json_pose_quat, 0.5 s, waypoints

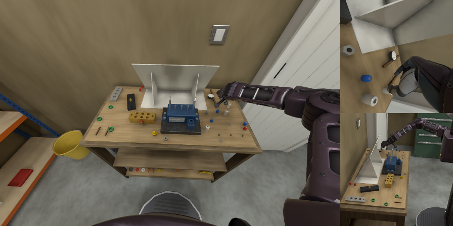R 650 -253 79, 17 -47 -87, 94 34 0, 17, tips 12 18 104, 13 60 105, 5 36 62, -8 34 56, -18 33 50. Base. Head 6 49. Camera 129 6 537, 65 7 -75, 11 -99 0
{"arm": {"position": [0.650, -0.253, 0.079], "rotation": [0.211, 0.553, 0.792, -0.149], "gripper": 0.017, "thumb": [0.012, 0.018, 0.104], "index": [0.013, 0.060, 0.105], "middle": [0.005, 0.036, 0.062], "ring": [-0.008, 0.034, 0.056], "little": [-0.018, 0.033, 0.050]}, "base": [0.000, 0.000, 0.000], "head": [0.106, 0.854]}

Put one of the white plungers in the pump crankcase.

{"arm": {"position": [0.664, -0.301, 0.089], "gripper": 0.018, "index": [0.012, 0.061, 0.105]}}
